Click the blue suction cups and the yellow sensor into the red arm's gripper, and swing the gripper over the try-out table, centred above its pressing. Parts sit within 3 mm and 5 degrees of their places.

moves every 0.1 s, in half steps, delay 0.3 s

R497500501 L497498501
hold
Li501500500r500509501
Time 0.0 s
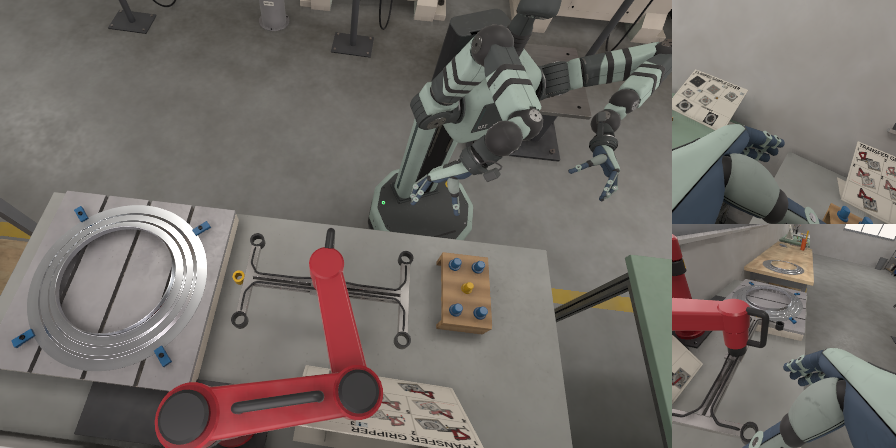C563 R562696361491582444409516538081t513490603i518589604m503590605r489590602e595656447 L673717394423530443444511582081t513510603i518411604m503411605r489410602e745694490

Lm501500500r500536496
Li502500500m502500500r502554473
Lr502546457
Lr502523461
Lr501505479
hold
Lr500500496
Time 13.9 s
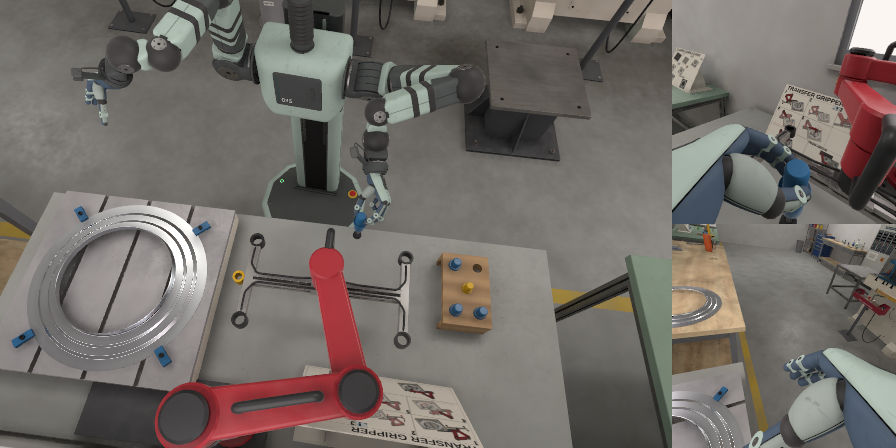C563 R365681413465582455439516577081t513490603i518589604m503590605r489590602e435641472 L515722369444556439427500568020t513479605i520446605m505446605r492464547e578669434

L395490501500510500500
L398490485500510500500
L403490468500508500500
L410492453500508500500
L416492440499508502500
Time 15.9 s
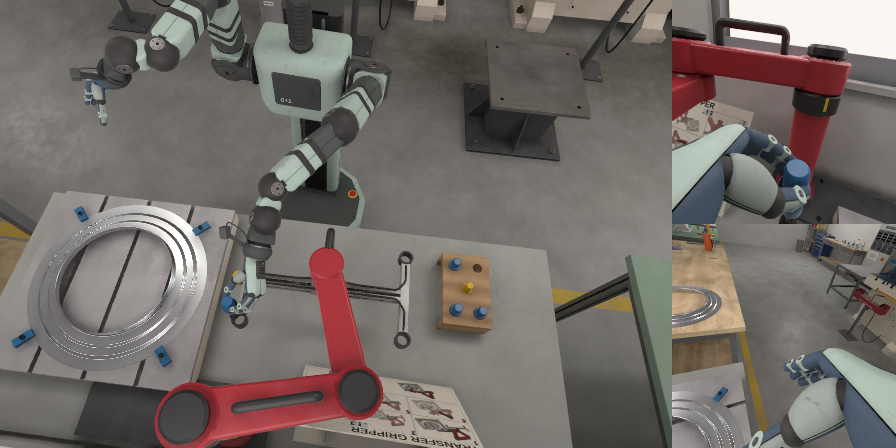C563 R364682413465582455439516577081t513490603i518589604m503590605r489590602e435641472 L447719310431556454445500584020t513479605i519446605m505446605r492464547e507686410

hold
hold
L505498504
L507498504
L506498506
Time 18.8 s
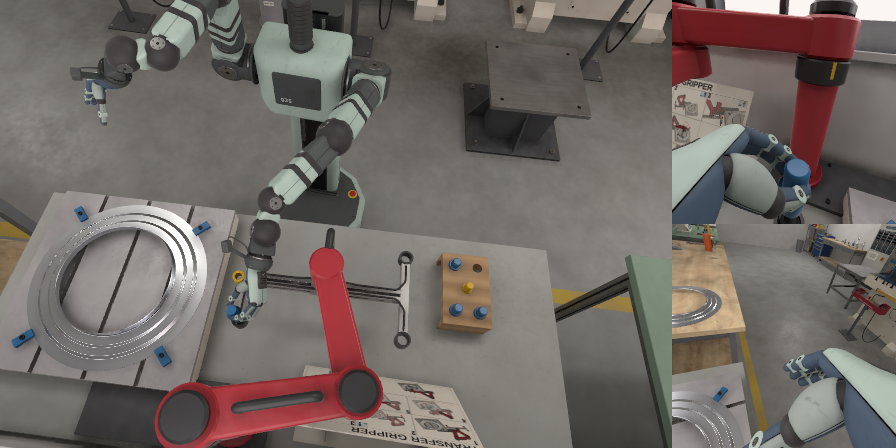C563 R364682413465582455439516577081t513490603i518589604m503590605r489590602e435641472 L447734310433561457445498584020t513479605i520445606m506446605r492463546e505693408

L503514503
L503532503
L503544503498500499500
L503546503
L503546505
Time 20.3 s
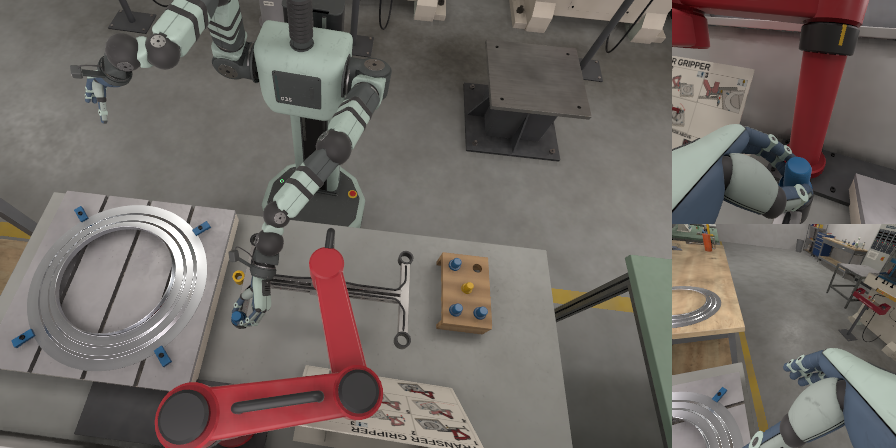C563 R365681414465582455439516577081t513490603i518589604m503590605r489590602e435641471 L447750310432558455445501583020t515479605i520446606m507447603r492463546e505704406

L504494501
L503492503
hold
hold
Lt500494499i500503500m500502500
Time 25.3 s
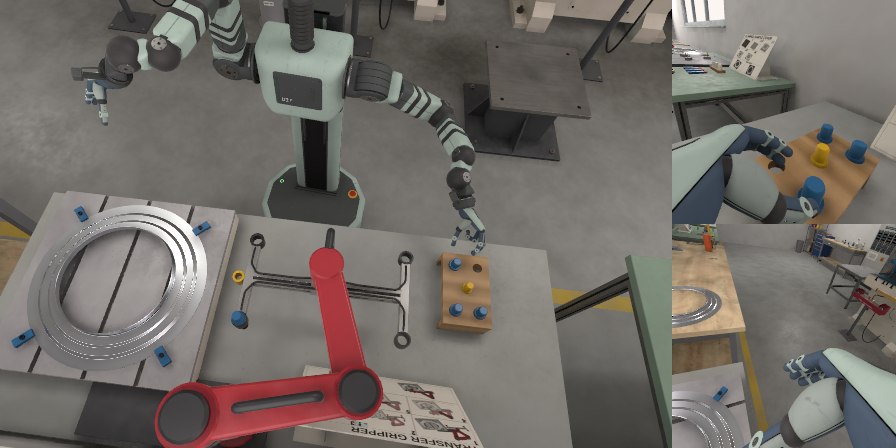C563 R365681413465582455439516577081t513490603i518589604m503590605r489590602e434641471 L603766366463556426410500544048t513491605i520431606m506430605r492466555e594751483

L497498501m500501500
L490510491t500497500i500504500m500505500
L482526476t500496500
L480534469498502499500i500505500m500505500e504500474
L480534469t500496500i500506500m500505500e510490476
L487522481t500496500i500506500m500505500e508488482
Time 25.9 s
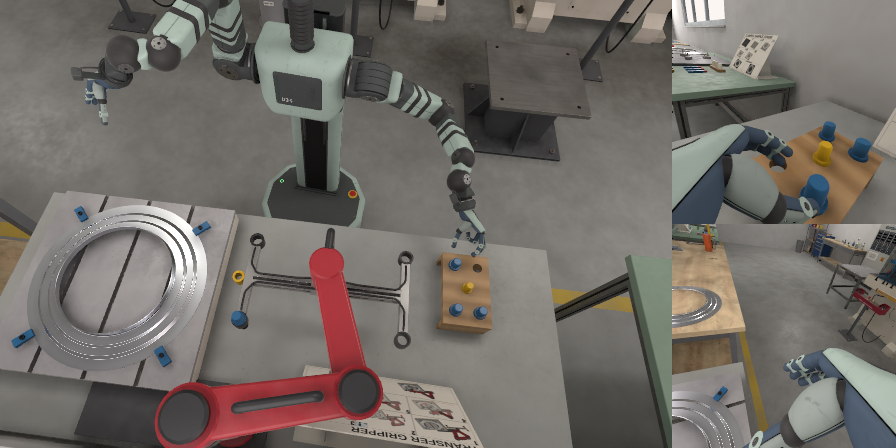C563 R365681413465582455439516577081t513490603i518589604m503590605r489590602e434641471 L601769364463556426410500544044t513490605i520433606m506434605r492466555e594752481

Lt500496500i500507500m500505500
Lt500495500i500507500m500505500
Lt500494500i500507500m500505500
Lt500494500i500507500m500505500
L497498501t500494500i500502500m500506500
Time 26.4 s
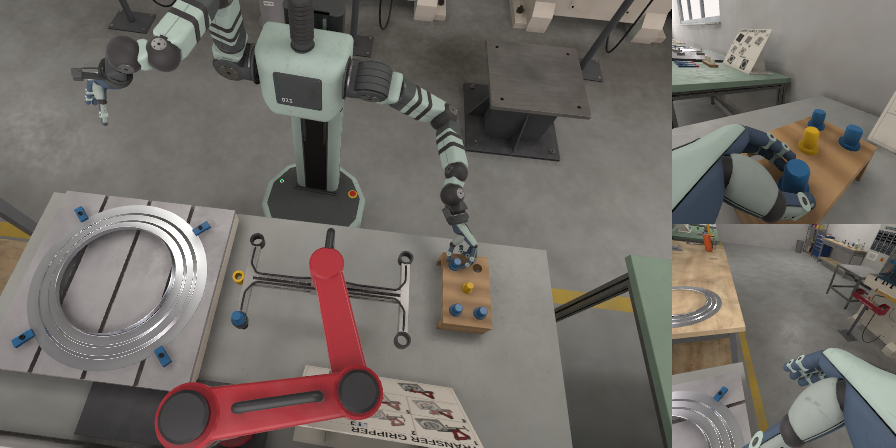C563 R365681413465582455439516577081t513490603i518589604m503590605r489590602e435641471 L599775359463556426411500545030t513484605i520442606m506441605r492466555e596750478

Lt499498499i499501499m500506500
Lt500497499i499505499m500501499
L497496501t500493498i499508498m499503498r500500499
Lt501488497i499509498m499504497r500500498
L497492503t501486497i499509498m499506498
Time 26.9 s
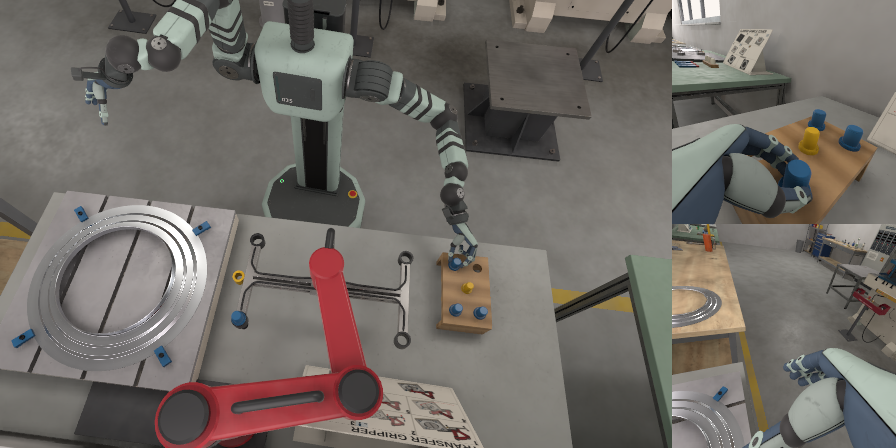C563 R365681413465582455439516577081t513490603i518589604m503590605r489590602e435641471 L599774359463556426411500545022t513480605i520445606m506446606r492466555e596750478

L499488504m500505498r500500497
L499480502
L499472502t503487497r500500498
L499466502r500500498
L499460502
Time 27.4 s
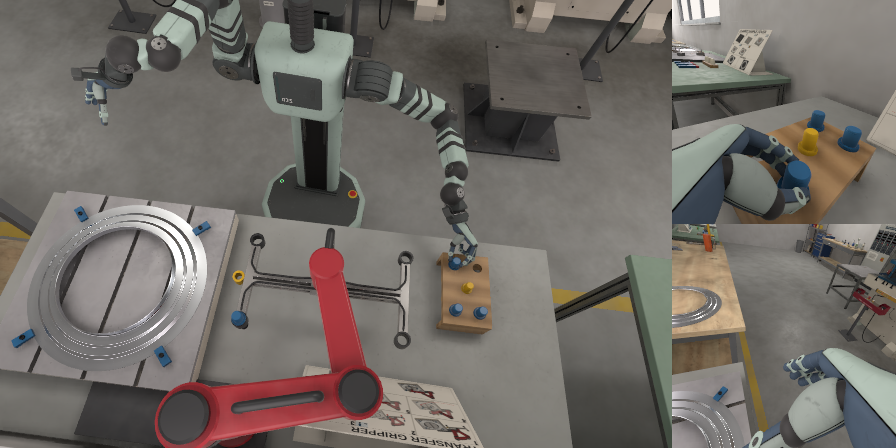C563 R365681413465582455439516577081t513490603i518589604m503590605r489590602e435641471 L599772359463556426411500545020t512479605i521447606m505446605r492466552e596749478

L499448502i498508497r500500498
L499434502e511482487
L497424503r500499498e510480482
L495418503e513472479
L482414505500502500500e518456476
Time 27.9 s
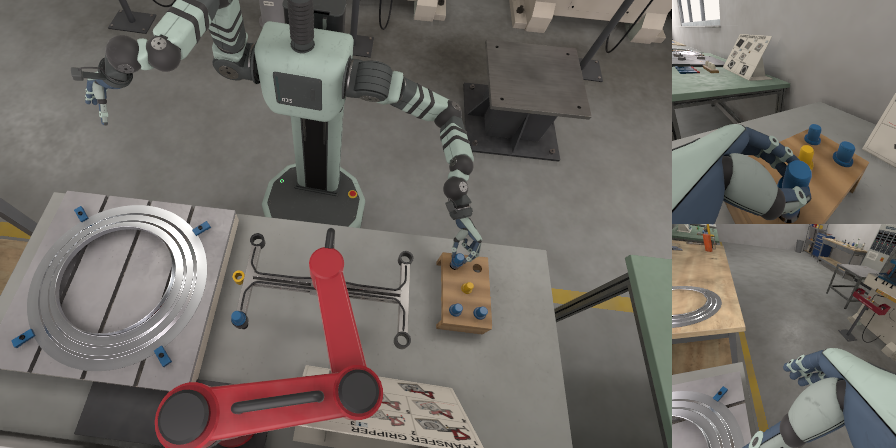C563 R365681413465582455439516577081t513490603i518589604m503590605r489590602e435641471 L599762359463556426411500545020t512480605i520447606m505447605r492466550e599745476

L465410506500504500500e522440476
L446410506500506500500r500499499e520436469
L432414508500506500500
L419424510500508500500
L410436512500508500500
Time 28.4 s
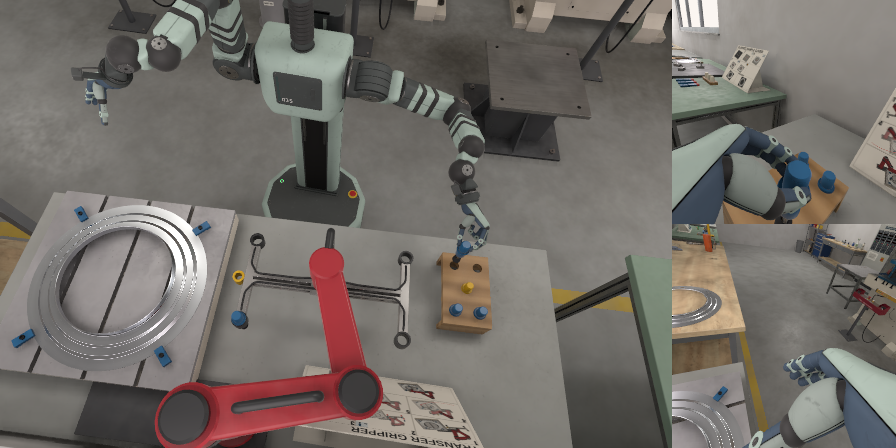C563 R365681413465582455439516577081t513490603i518589604m503590605r489590602e434641471 L592738360461556427412500547020t512480605i520447606m505447605r492465548e603733470

L402454513500508500500
L395472513500508500500
L391486514499508502500
L389494513499510502500
L389498513502510501500
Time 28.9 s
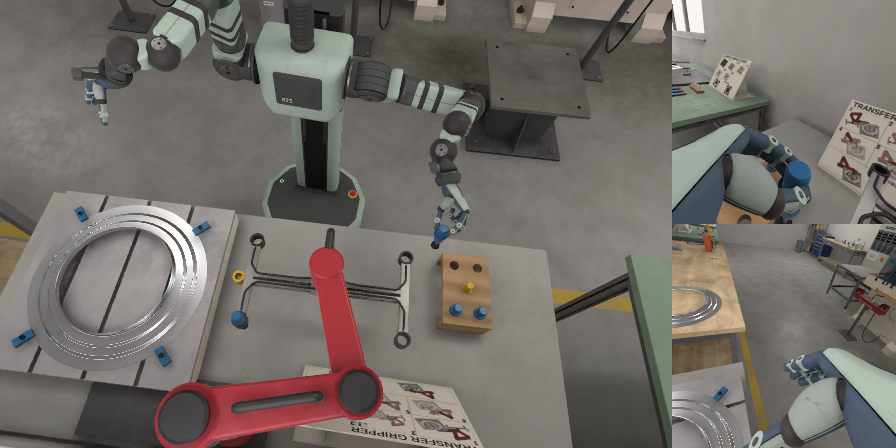C563 R365681413465582455439516577081t513490603i518589604m503590605r489590602e435641471 L570724362457556429415501553020t512480605i520447606m505447605r492464547e605715459

L388496515502508501500
L388494515499508502500e433380433
L386492515499510502500e414372441
L388490515500510500500e391368453
L390490516500510500500e380388460
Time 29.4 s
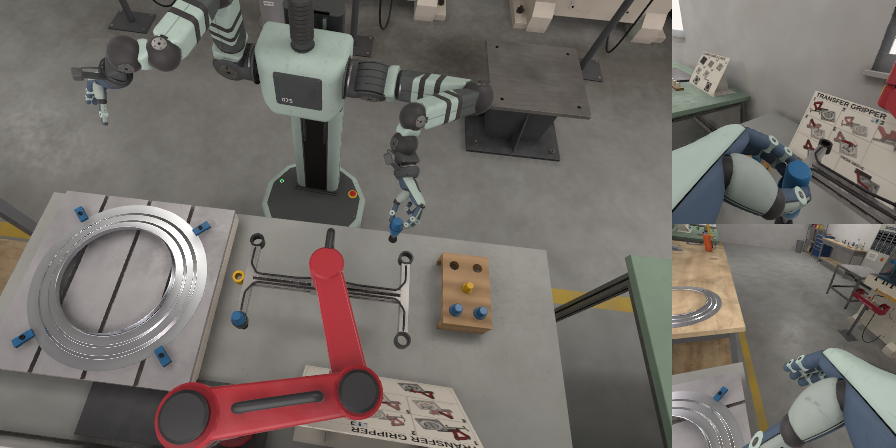C563 R365681413465582455439516577081t513490603i518589604m503590605r489590602e435641472 L541724366451556433419500559020t512480605i520447606m505447605r492464547e594687442

L390488516500512500500e377412472
L388488515500512500500e376426482
L391488512500512500500e383446486
L390488510499512502500e395468486
L391490506500510500500e404484485
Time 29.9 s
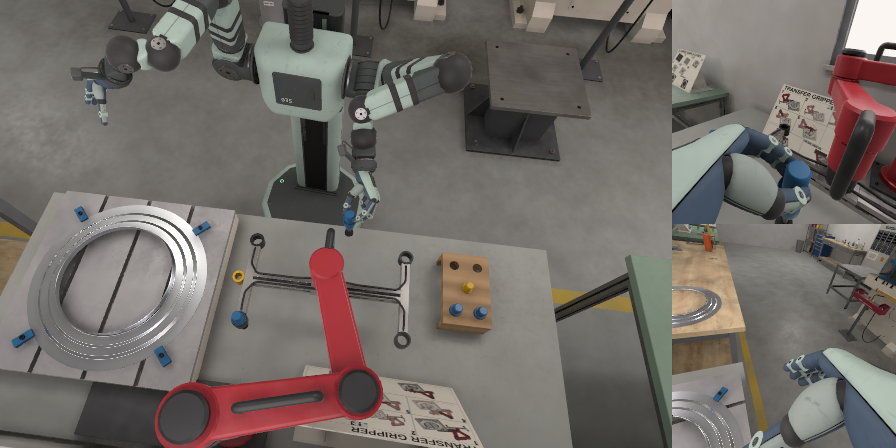C563 R365682413465582455439516577081t513490603i518589604m503590605r489590602e435641472 L511722369445556438426500567020t512480605i520447606m505447605r492464547e562658433

L393492500500510500500e411494485
L393492494500510500500e417502484
L395492488500510500500
L398494485500508500500
L402492484499508502500
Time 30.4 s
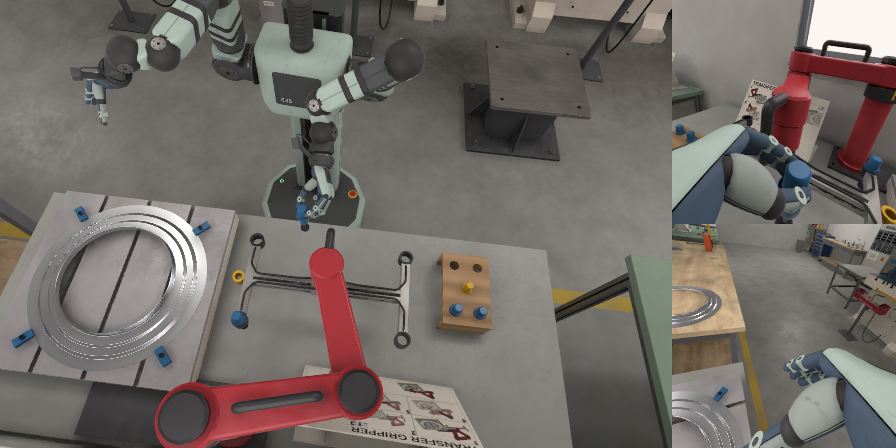C563 R365681413465582455439516577081t513490603i518589604m503590605r489590602e435641472 L481720370439556444432500574020t512480605i520447606m505447605r492464547e535653429

L424494489499506502500
L448496492500504500500
L474496496
L494498500
hold
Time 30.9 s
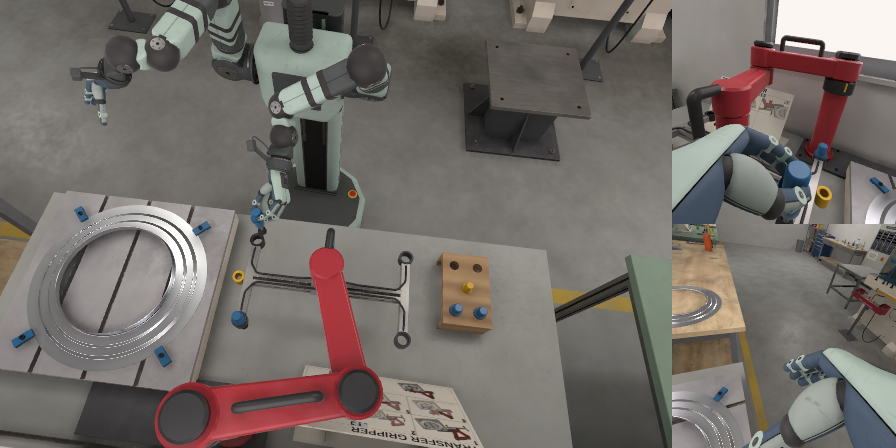C563 R364682413465582455439516577081t513490603i518589604m503590605r489590602e435641472 L456719366435556448437500578020t513480605i520447606m505447605r492464547e519656427

hold
hold
hold
hold
L502498501
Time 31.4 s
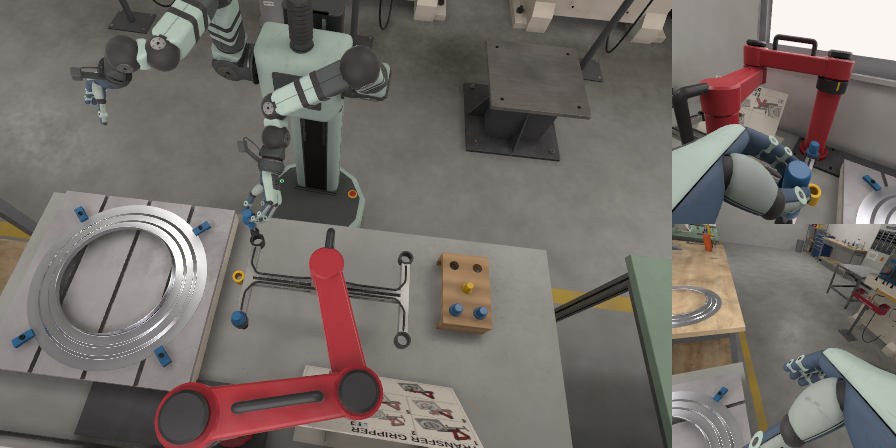C563 R364682413465582455439516577081t513490603i518589604m503590605r489590602e435641472 L454719365435556448438500578020t513480605i520447606m505447605r492464547e518657427

hold
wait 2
L503516503501500504500
L505532504502500507500
L506540502
L504538501501500503500
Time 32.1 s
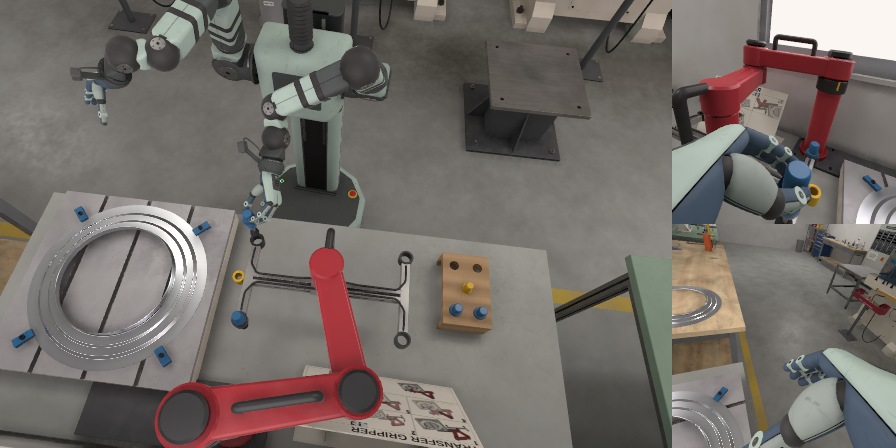C563 R364682413465582455439516577081t513490603i518589604m503590605r489590602e435641472 L454721365434555449438498578020t513480605i520447606m505447605r492464547e518657426

L503532503
L501524504
L501518504
L501516503
L502516501
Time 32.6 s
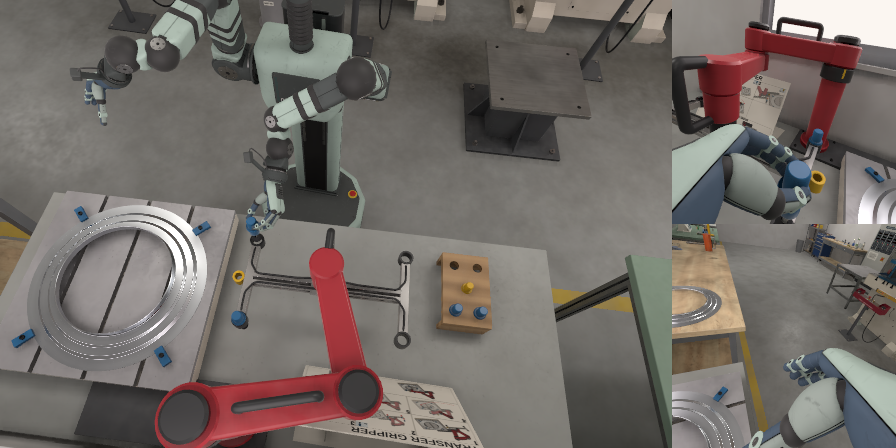C563 R364682413465582455439516577081t513490603i518589604m503590605r489590602e435641472 L454729365433554449438497578020t513480605i520447606m505447605r492464547e516661423

L502514501
hold
hold
hold
hold
